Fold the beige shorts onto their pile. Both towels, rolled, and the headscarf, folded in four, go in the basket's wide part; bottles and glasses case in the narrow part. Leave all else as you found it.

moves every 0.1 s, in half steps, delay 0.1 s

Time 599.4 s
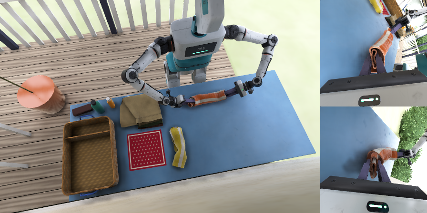C568 R554815388583553518552415508027e447728396 L609816399417552482445426539015e688753478

R468492494 L500500500499502498500
R470492493
R470494493
R468494494
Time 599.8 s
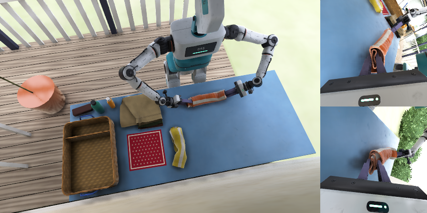C568 R547814386583553517552415508026e443726399 L609816399417553482445427539015e688754478

R468492494
R468492494
R470482493498498501500
R473472495494496500500
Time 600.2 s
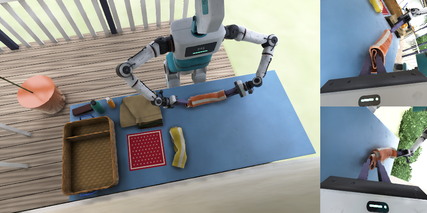C568 R540811385583553517552415509026e437726405 L609816399417553482445427539015e688754478

R475466494491496499500
R477468495493496498500
R487482498
R496494499
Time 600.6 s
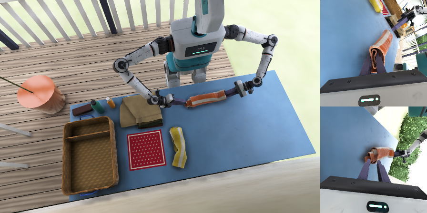C568 R536805384583553517551415514026e432725411 L609816399417553482445427539015e688754478

hold
hold
R503496501487490498540e495510504
R505492502476482498540
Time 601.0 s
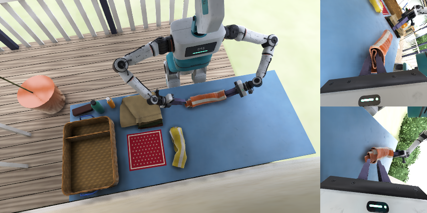C568 R536804384583554518550416519026e432726411 L609815399417553482445427539015e688753478

R505492502472480497540e494512506
R507492502471480495540e492520509
R504492501472482497540e494518508
R504490501472482497540e494514508
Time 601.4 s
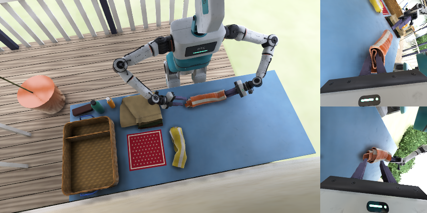C568 R537803384581555518544422544067e431729413 L609816399417553482445427539015e688753478

R507490502472480497540e494510506
R507490502472480497540e497510503
R504490501471480495539
R504492501471482495500
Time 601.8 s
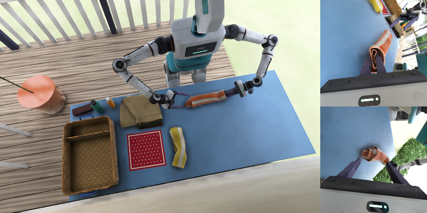C568 R538800384580557518533433567106e430731414 L609816399417553482445427539015e688753478

R504492501472482497500
R505490502472480497500
R507490502472480497500
R506492500472480497500
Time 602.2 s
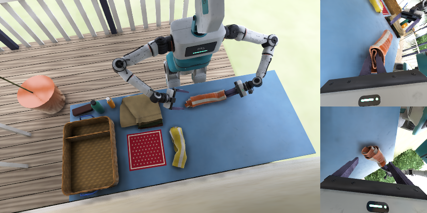C568 R539798385579559516520449584115e429731415 L609816399417553482445427539015e688753478

R504492501472480497500
R505490502472482497500
R505490502472482497500
R506490500472480497500
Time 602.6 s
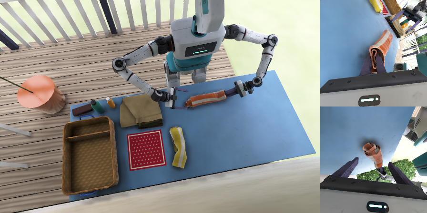C568 R540797385578561515506469595115e429731415 L609816399417553482445427539015e688753478

R506490500472480497500
R507492502473480496500
R509494501473480496500
R511498502474476498500
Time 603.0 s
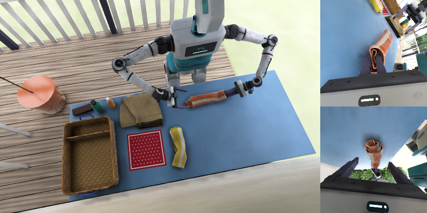C568 R542795385577562514490490599115e429731415 L609816399417553482445427539015e688753478

R514498504474476498500
R513498502474476498500
R511498502474476498500
R511498502474476498500
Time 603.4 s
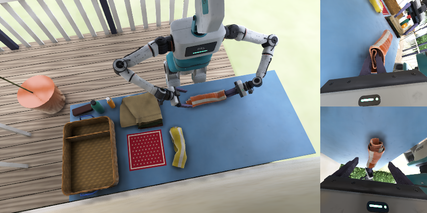C568 R545794386575564516472510595115e432730411 L609816399417553482445427539015e688753478

R514498504474476498500
R514498504474476498500
R513500502474474498500e515490482
R511498502474474498500
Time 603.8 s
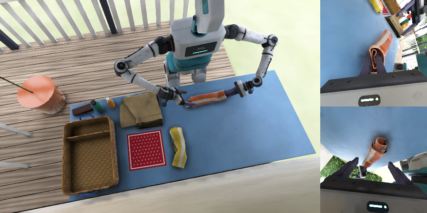C568 R548794387573566517454529584115e434729408 L609816399417553482445427539015e688753478

R513498502475476500500
R513498502474476498500
R513498502474476498500
R511498502474476498500
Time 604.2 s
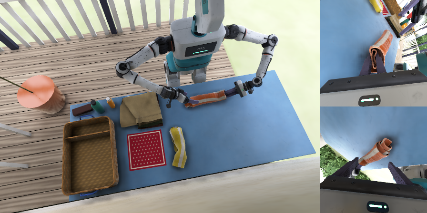C568 R551794387570569517440544567115e437728405 L609816399417553482445427539015e688753478

R513498502474476498500
R514498504474476498500
R513498502474476498500
R513498502474476498500
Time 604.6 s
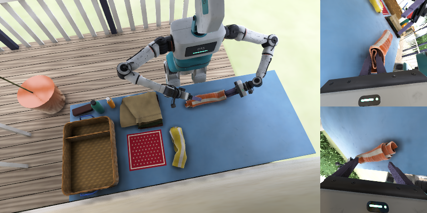C568 R554793387568571516430557544115e439728403 L609816399417553482445427539015e688753478

R513498502474476498500
R513498502474476498500
R513498500474476498500
R513498500474476498500
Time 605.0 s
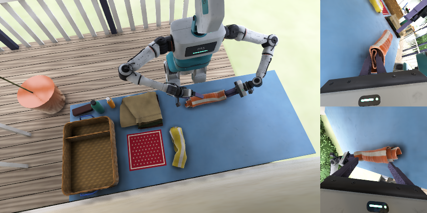C568 R557793388566574514425564518115e442727400 L609816399417553482445427539015e688753478

R513498502474476498500
R513498502475476500500
R511500502477474500500
R510504503478472499500
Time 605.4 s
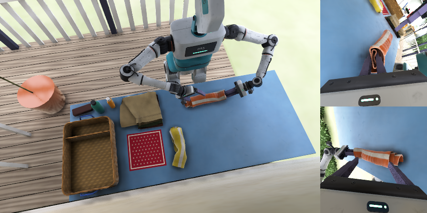C568 R559792388564576512425565491115e445726398 L609816399417553482445427539015e688753478

R508504504478470499500
R508504504478470499500e515496488
R510504503478472499500
R510504503479472501500
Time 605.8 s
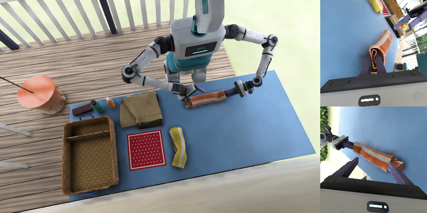C568 R561793389562577514431562463115e447726395 L609816399417553482445427539015e688753478

R510504503479472501500
R509504501478472499500
R510504503480470498500
R508504504481470500500
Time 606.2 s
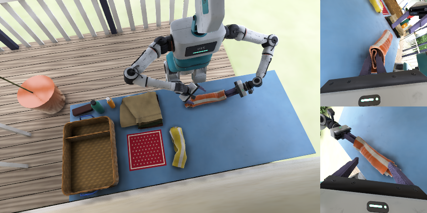C568 R563794390559579515442554440115e451726393 L609816399417553482445427539015e688753478

R508504504479472501500
R510504503478472499500
R510504503478472499500
R509504501478472499500
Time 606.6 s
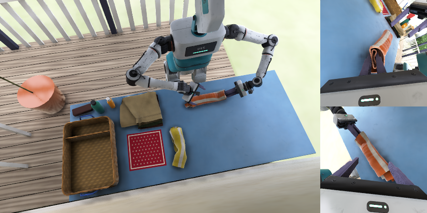C568 R565795390556582514457543420115e454726390 L609816399417553482445427539015e688753478

R509504501478470499500
R507504502481472500500e518490492
R504502501489484499500
hold
